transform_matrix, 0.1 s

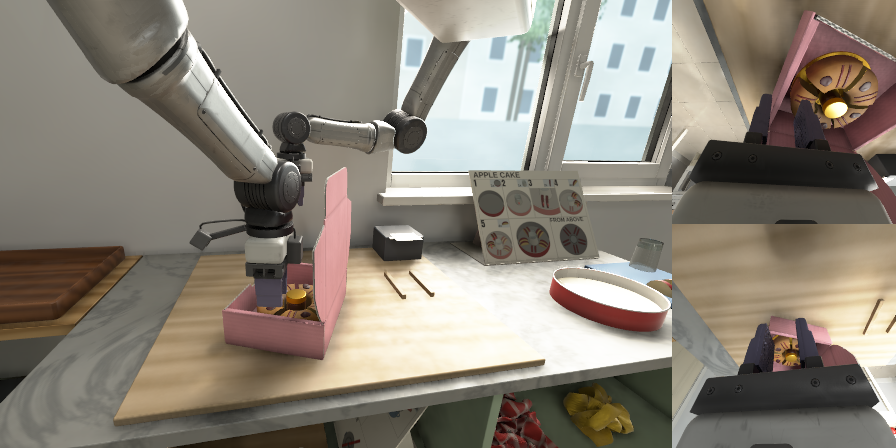R 355 55 204, 0 0 -100, -69 -73 0, 30. L 174 316 124, 0 0 -100, 52 -85 0, 30. Base. Camera -143 639 378, 51 -81 -29, -84 -54 3
right matrix: 0.728 -0.686 0.002 0.355 -0.686 -0.728 0.003 0.055 -0.001 -0.003 -1.000 0.204; gripper: 0.030
left matrix: 0.852 0.523 -0.005 0.174 0.523 -0.852 0.003 0.316 -0.003 -0.005 -1.000 0.124; gripper: 0.030
base: 0.000 0.000 0.000

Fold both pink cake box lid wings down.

right matrix: 0.728 -0.685 0.001 0.355 -0.685 -0.728 0.003 0.055 -0.001 -0.003 -1.000 0.205
left matrix: 0.853 0.522 -0.004 0.174 0.522 -0.853 0.003 0.316 -0.002 -0.004 -1.000 0.125
